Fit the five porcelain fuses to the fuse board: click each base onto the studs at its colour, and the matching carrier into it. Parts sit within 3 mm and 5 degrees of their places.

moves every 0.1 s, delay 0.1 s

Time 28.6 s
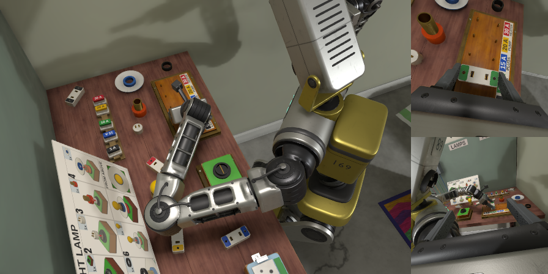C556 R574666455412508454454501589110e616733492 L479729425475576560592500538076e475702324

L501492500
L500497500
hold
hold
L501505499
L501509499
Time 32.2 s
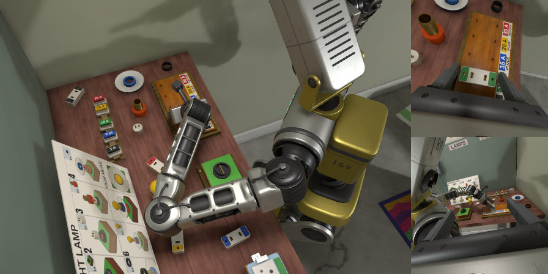C556 R574666455412508454454501589110e616733492 L480727425475576561592500538083e475701324

L500455500
L500458500
L500466500
L500476500
L500485500
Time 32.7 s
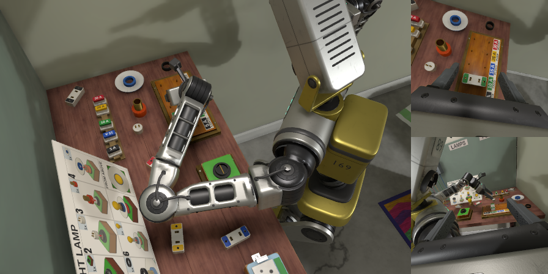C556 R574666455412508454454501589110e616733492 L480706425475576561592500538083e472690327

hold
hold
L500500500
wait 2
R500496500e500496500 L500496500e500494500
R500490500e500490500 L500490500e500488500
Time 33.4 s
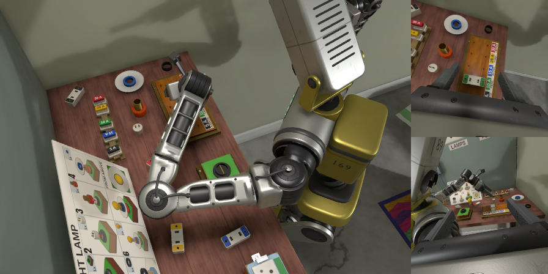C556 R574666455412508454454501589110e616733492 L480702425475576560592500538083e472687328

R500483500e500483500 L499483500e500483501
R500478500e501478501 L500478500e500479501
R500474500e502474503 L500475500e500476502
R500475500e502475503 L500475500e500476501
R500478500e501478501 L500478500e500478501
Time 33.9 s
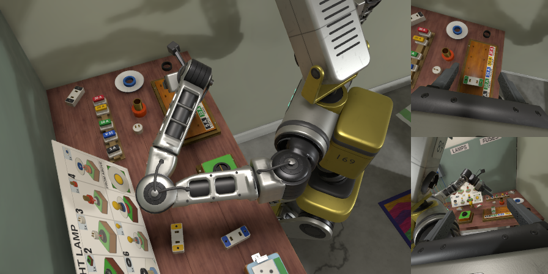C556 R574656455412508454454501589110e617722493 L480692425475576560592500538083e472678328

R500480500e500481499 L500481500e500480501
R500481500e499481499 L500481500e500480501
R500481500e499481499 L500481500e500480500
R500480500e499480500 L500480500e500479500
R500479500e500479500 L500479500e500479501
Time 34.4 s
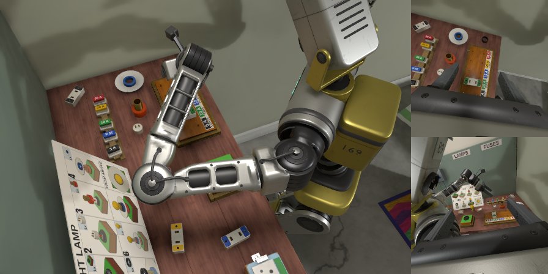C556 R574645455412508454454501589110e617711494 L480681425475576560592500538083e472666329

R500480500e500480500 L500479500e500479501
R500481500e500481499 L500481500e500480501
R500484500e497485497 L500485500e500482500
R500491500e496491495 L500491500e500488499
hold
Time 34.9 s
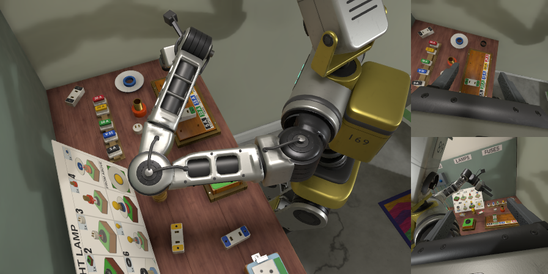C556 R574634455412508454454501589110e617700493 L480670425475576560592500538083e472655328

hold
hold
R500499500
hold
B500500502
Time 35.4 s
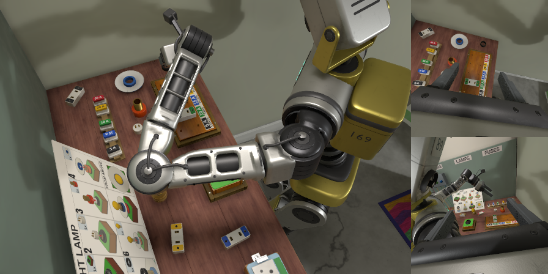C556 R574634455412508454454501589110e616700492 L480669425475576560592500538083e472654328

B500500510
B500500521
L500500499 B500500533
B500500543
L500500499 B499500553
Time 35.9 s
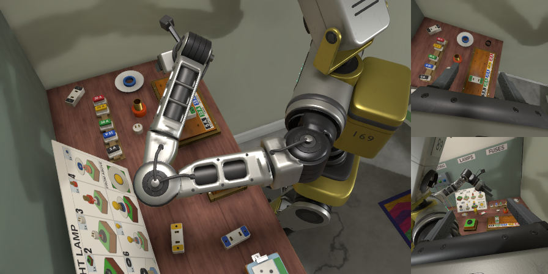C556 R568633455415508447447501585110e610700494 L477669417471576558589500545083e475654322

B499500561
L500499499 B499500568
R499500500 B500500573
B500500577
B500500578
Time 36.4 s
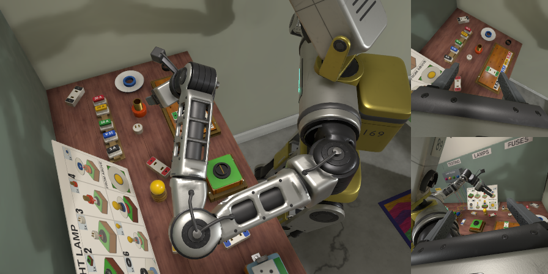C556 R551633449431508428428501569110e584700498 L472669390457576549576500566083e493654298

B499500577
L500500500 B499500575
B499500571
B500500564
B500500557
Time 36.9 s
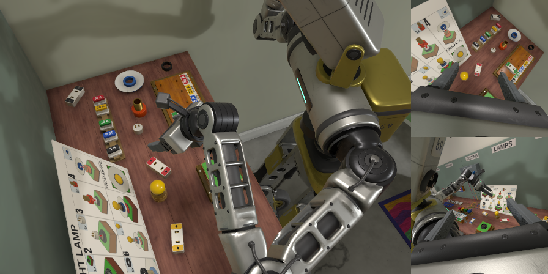C556 R535633438454508412411501546110e551700493 L475669359445576536554500584083e522654277

B500500548
B500500538
B500500527
L500500501 B499500516
R501500501 B499500507
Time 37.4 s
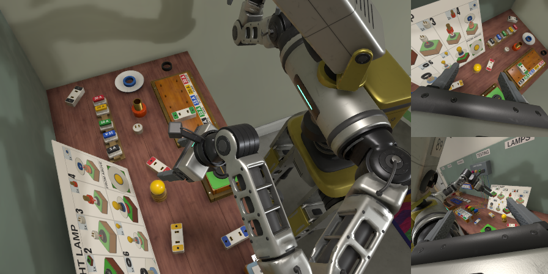C556 R527633430468508406405501533110e533700487 L480669344440576527541500591083e540654268

L500500501 B497500510
B493500522
R500499499 B488499537
R501499499 B484499550
L501499499 B480499560
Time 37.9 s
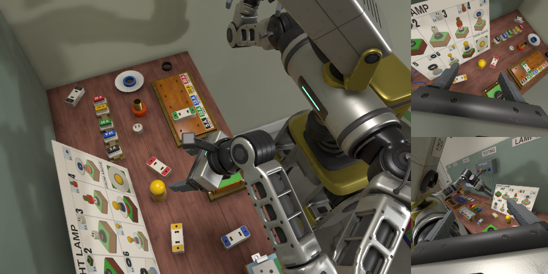C556 R527633427476508403403501524110e529700484 L487669337438576522533500594083e551654267

B478499567
B477499572
R500500500 B476498575
B476498574
B477498571
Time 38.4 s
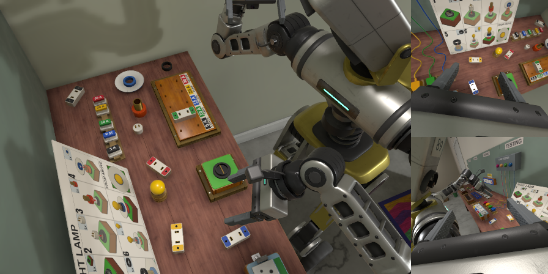C556 R529633416502508400400501498110e516700472 L514669318435576505507500600083e593654268

B479499565
B482499557
B485499547
B489500535
L499500501 B493500521
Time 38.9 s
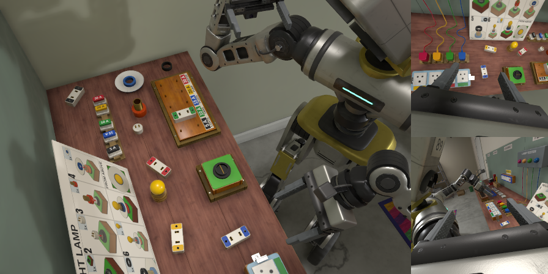C556 R532633408524508403403501476110e507700459 L539669309435576491485500599083e630654278

R500500500 B497500508
L498501500
hold
R500500500 L500500500
hold
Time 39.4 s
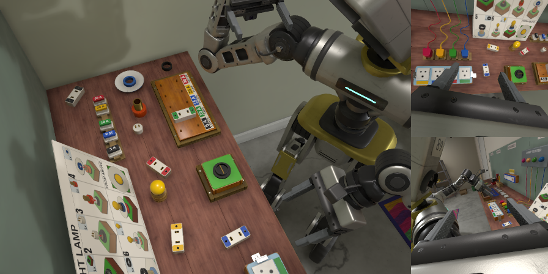C556 R533633407526508404403501474110e506700457 L542669309436576489483500599083e635654280

hold
hold
hold
R497504499501499500500
R493509497502498500494
R487517494503496501500
